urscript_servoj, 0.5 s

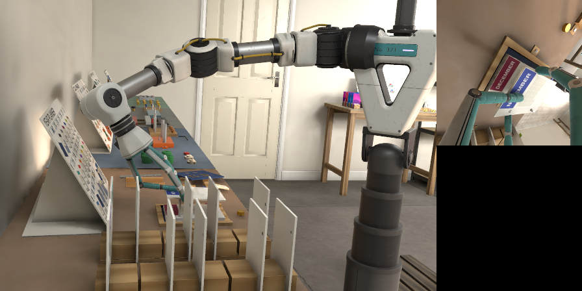R joints 83 52 -110 46 -56 95 32, 512 -401 854, -40 39 -83, -60 58 56, 88, tips 0 23 184, 57 30 202, -56 30 202. Torso joints 370. Base. Camera 1400 330 1222, -82 -54 -19, -56 82 6
servoj([1.4486, 0.9152, -1.9159, 0.7980, -0.9709, 1.6648, 0.5648])
rq_move(126)
set_thumb([0.000, 0.023, 0.184])
set_index([0.057, 0.030, 0.202])
set_middle([-0.056, 0.030, 0.202])
set_torso([0.370])
set_base([0.000, 0.000, 0.0000])

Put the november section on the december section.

servoj([1.4178, 0.8991, -1.9146, 0.7710, -0.9651, 1.6482, 0.5462])
rq_move(148)
set_index([0.047, 0.029, 0.203])
set_middle([-0.047, 0.028, 0.203])
set_base([0.000, 0.000, -0.0001])
